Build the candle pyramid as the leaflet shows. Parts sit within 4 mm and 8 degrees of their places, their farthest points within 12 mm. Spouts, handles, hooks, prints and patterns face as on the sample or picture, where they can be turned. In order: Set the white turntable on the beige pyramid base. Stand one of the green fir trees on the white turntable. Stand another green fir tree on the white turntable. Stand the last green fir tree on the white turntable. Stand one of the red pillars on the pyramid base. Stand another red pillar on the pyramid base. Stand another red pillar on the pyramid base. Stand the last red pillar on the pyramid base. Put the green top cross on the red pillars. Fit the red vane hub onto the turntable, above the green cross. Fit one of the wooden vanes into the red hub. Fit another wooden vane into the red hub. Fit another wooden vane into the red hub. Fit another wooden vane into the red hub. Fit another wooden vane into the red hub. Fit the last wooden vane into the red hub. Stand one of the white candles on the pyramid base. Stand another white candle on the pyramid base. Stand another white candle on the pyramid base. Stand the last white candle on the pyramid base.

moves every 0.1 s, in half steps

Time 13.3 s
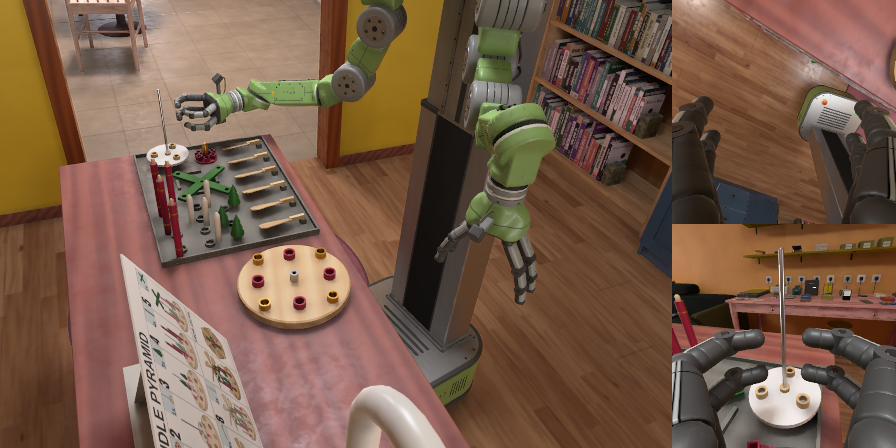C537 R406687606422499438438500578030t518477631i518523630m482523630r482477630e518661618 L573661435500600499423500564126t518574647i518426647m482426647r482574647e579623509

R496506500
hold
R492506499
R479508487501500498500
R466508473
R456508465
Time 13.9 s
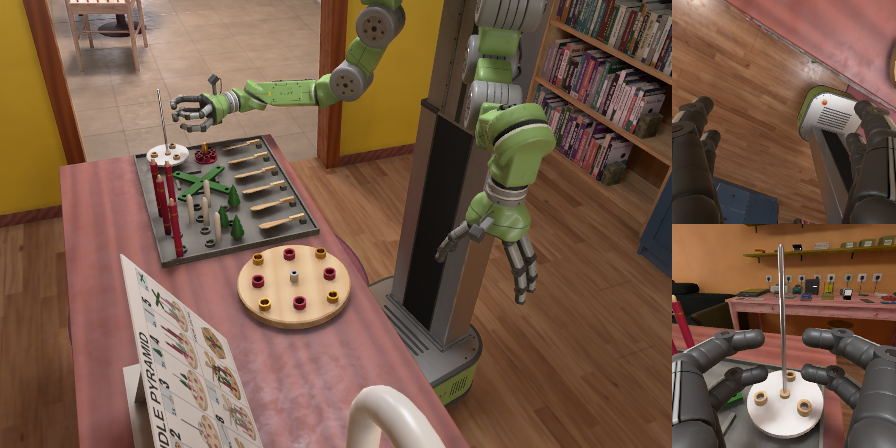C537 R403687603422500438438500578030t518477631i518523630m482523630r482477630e516661618 L573661435500600499423500564126t518574647i518426647m482426647r482574647e579623509

R453508466
R462508472
R473506482
R486506492
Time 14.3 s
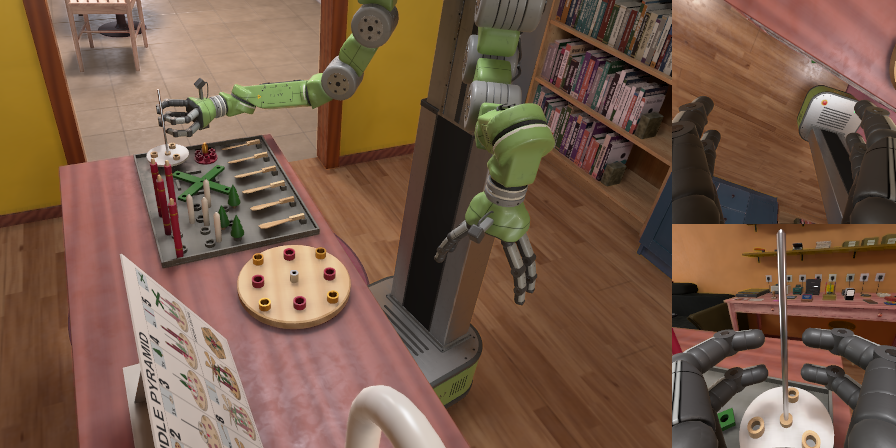C537 R396687598422500438438500578030t518477631i518523630m482523630r482477630e510660619 L573661435500600499423500564126t518574647i518426647m482426647r482574647e579623509

hold
hold
R496506500
Rt500502500i500498500m500498500r500502500
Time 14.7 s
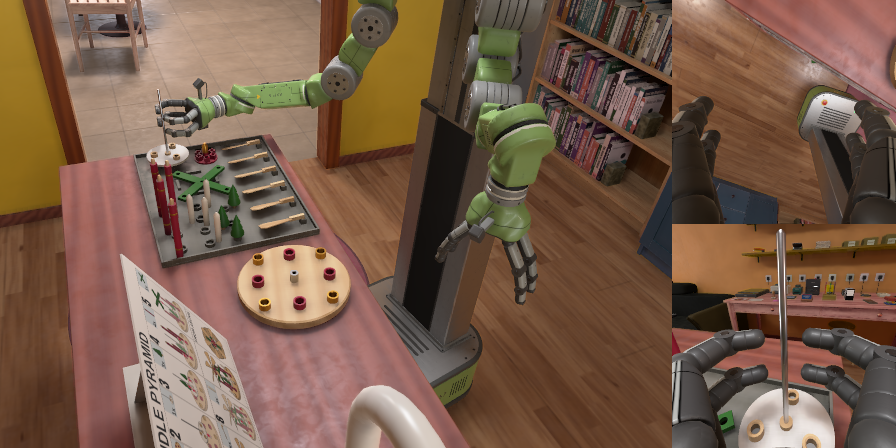C537 R396687597422500438438500578030t518477631i518523630m482523630r482477630e510660619 L573661435500600499423500564126t518574647i518426647m482426647r482574647e579623509

Rt500504500i500495500m500495500r500505500
Rt500504500
Rt500504500i500495500m500495500r500505500
Ri500495500m500495500r500505500
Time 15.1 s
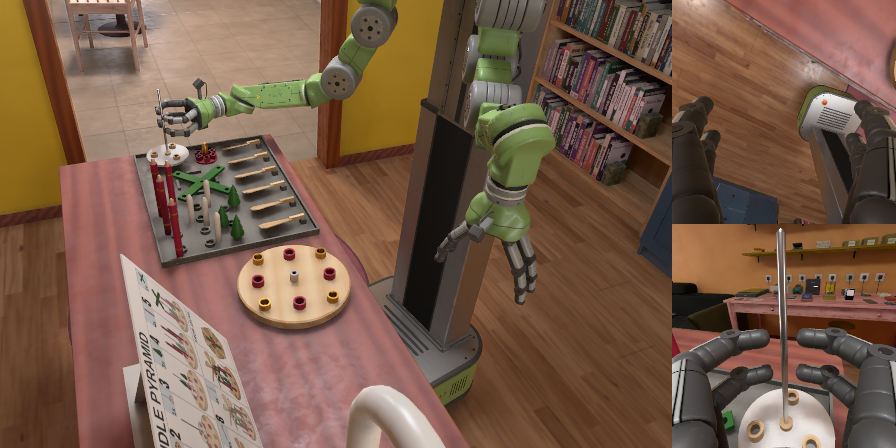C537 R395687597422500438438500578020t518482631i518518630m482518630r482482630e510660619 L573661435500600499423500564126t518574647i518426647m482426647r482574647e579623509

Rt500503500i500495500m500495500r500505500
Rt500503500i500495500m500495500r500505500
Rt500504500i500495500m500495500r500505500
Rt500504500i500495500m500495500r500505500
